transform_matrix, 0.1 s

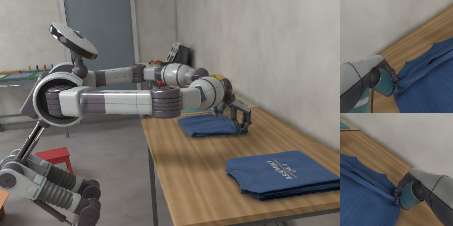R 948 -142 30, -5 1 -100, 100 0 -5, 0, tips 17 56 150, 28 68 154, 5 65 153. L 943 157 29, -5 0 -100, -100 0 5, 0, tips 20 -48 154, 30 -64 155, 3 -61 154. Base. Camera 292 -1666 608, 18 94 -28, 98 -20 -5
right matrix: -0.002 0.999 -0.046 0.948 1.000 0.003 0.013 -0.142 0.013 -0.046 -0.999 0.030; gripper: 0.000; thumb: 0.017 0.056 0.150; index: 0.028 0.068 0.154; middle: 0.005 0.065 0.153
left matrix: -0.001 -0.999 -0.049 0.943 -1.000 0.002 -0.004 0.157 0.004 0.049 -0.999 0.029; gripper: 0.000; thumb: 0.020 -0.048 0.154; index: 0.030 -0.064 0.155; middle: 0.003 -0.061 0.154
base: 0.000 0.000 0.000

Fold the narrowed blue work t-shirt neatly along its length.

right matrix: -0.002 0.999 -0.049 0.955 1.000 0.003 0.011 -0.142 0.011 -0.049 -0.999 0.028; thumb: 0.026 0.082 0.138; index: 0.029 0.045 0.144; middle: 0.006 0.056 0.149
left matrix: -0.001 -0.999 -0.052 0.949 -1.000 0.001 -0.003 0.158 0.003 0.051 -0.999 0.026; thumb: 0.026 -0.088 0.135; index: 0.028 -0.039 0.143; middle: 0.007 -0.050 0.148
